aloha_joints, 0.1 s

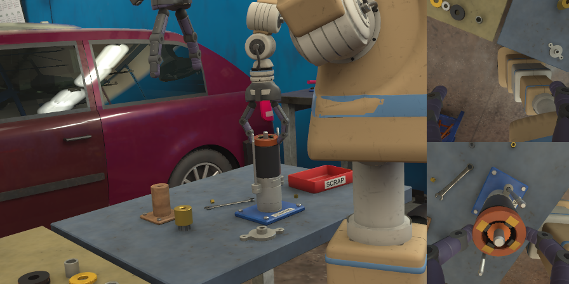R joints 122 26 -124 126 -59 12 4, 314 -210 203, 1 0 -100, -100 -3 -1, 55, tips 0 -35 145, 0 37 145. L joints 159 28 -123 115 -71 54 -102, 300 240 426, 0 0 -100, 0 -100 0, 126, tips 0 75 146, 0 -74 147. Torso joints 561. Base. Camera -158 1050 470, 43 -88 -19, -90 -43 -7
[2.770, 0.492, -2.140, 2.003, -1.241, 0.949, -1.777, 1.00, 0.000, 0.075, 0.146, 0.000, -0.074, 0.147, 2.127, 0.452, -2.158, 2.204, -1.025, 0.203, 0.069, 0.44, 0.000, -0.035, 0.145, 0.000, 0.037, 0.145, 0.561, 0.000, 0.000, 0.000]

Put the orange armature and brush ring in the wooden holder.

[2.771, 0.490, -2.141, 1.999, -1.242, 0.951, -1.780, 1.00, 0.000, 0.075, 0.146, 0.000, -0.074, 0.147, 2.098, 0.446, -2.170, 2.198, -1.017, 0.174, 0.064, 0.32, 0.000, -0.002, 0.134, 0.000, -0.011, 0.126, 0.561, 0.000, 0.000, 0.000]
